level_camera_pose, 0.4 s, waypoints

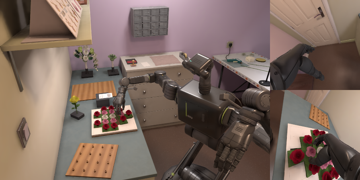R -128 892 1316, 0 100 0, -40 0 -92, 53, tips 15 13 124, 23 80 125, 7 81 125, -10 40 66, -22 39 59. L 303 553 523, 0 100 0, 74 0 67, 96, tips 15 12 123, 21 -106 124, 4 -106 125, -13 -107 122, -28 -104 102. Base. Camera 973, -1 48 88, 100 3 0
R468723579500600500460500408053t500500500i500500500m500500500r500500500l500500500 L576638381500600500574500567096t500500500i500500500m500500500r500500500l500500500 B500500500

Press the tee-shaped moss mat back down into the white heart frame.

R468728579500600500460500408053l500499500
